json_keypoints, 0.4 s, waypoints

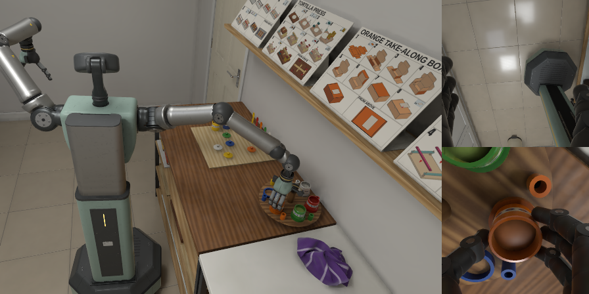R -262 -803 84, -3 1 -100, -71 70 3, 52, tips 0 -35 145, 23 26 147, 0 34 146, -23 23 146. L 490 413 319, 0 0 -100, 0 -100 0, 126, tips 0 76 145, 23 -74 147, 0 -74 147, -23 -74 147. Base. Camera -1219 -259 1104, 79 -19 -58, -15 -98 12
{"right": {"points": [-258.3, -804.1, 204.4, -236.2, -828.0, 83.5, -287.3, -777.7, 85.4], "thumb": [0.0, -35.3, 144.8], "index": [23.0, 26.1, 147.0], "middle": [0.0, 34.1, 146.5], "ring": [-23.0, 22.6, 146.5]}, "left": {"points": [489.7, 412.5, 439.2, 489.5, 339.5, 319.2, 489.5, 485.6, 319.3], "thumb": [0.0, 75.7, 144.9], "index": [23.0, -74.1, 146.5], "middle": [0.0, -74.1, 146.5], "ring": [-23.0, -74.1, 146.5]}, "base": [0.0, 0.0, 0.000]}

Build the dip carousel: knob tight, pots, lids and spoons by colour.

{"right": {"points": [-253.9, -803.3, 238.5, -226.6, -832.4, 117.3, -288.4, -771.6, 119.8], "thumb": [0.0, -44.6, 144.6], "index": [23.0, 38.0, 146.6], "middle": [0.0, 42.3, 146.4], "ring": [-23.0, 37.6, 146.1]}, "left": {"points": [489.5, 412.3, 439.4, 489.4, 339.3, 319.3, 489.4, 485.4, 319.4]}, "base": [0.0, 0.1, 0.001]}
